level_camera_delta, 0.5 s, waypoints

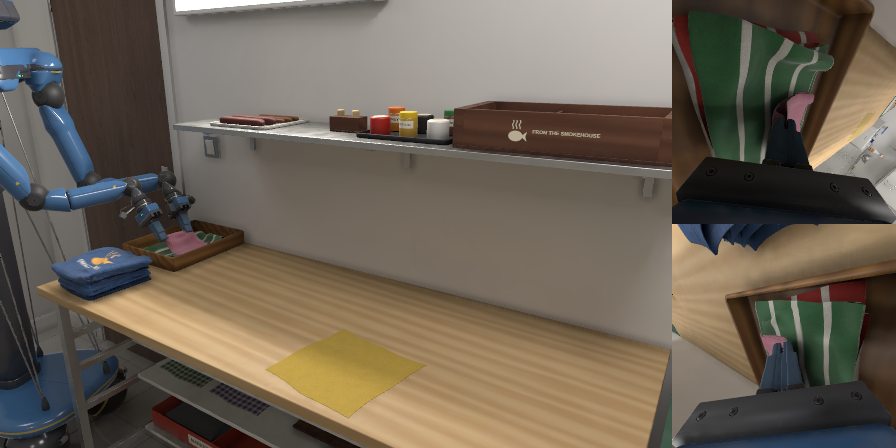R -653 644 1904, 53 79 -31, -66 61 44, 2. L -585 647 2000, 42 78 -47, 65 -61 -45, 3. Base. Camera 724, -1 30 95, 100 2 0

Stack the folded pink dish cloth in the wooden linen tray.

R474520515503500504499 L475521516503500504497 B500500500
